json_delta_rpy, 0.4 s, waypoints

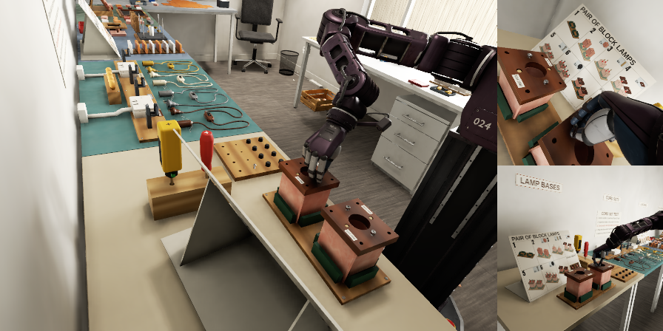R 488 -177 139, 0 0 -100, 99 16 0, 1, tips 12 32 105, 20 47 106, 5 44 105, -8 34 52, -17 34 47. Base. Camera 957 131 519, -53 -63 -57, -80 59 10

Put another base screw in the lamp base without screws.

{"arm": {"position": {"x": 0.0, "y": 0.1, "z": 0.0}, "grip": 0.19, "thumb": {"thumb_x": 0.9, "thumb_y": -8.6, "thumb_z": 0.2}, "index": {"index_x": -0.3, "index_y": 8.5, "index_z": 0.2}, "middle": {"middle_x": 0.0, "middle_y": 10.1, "middle_z": -0.1}, "ring": {"ring_x": -0.1, "ring_y": 0.0, "ring_z": 0.3}, "little": {"little_x": -0.2, "little_y": -0.5, "little_z": 0.4}}, "base": {"forward": 0.1, "left": -0.1, "turn_left": 0.0}}
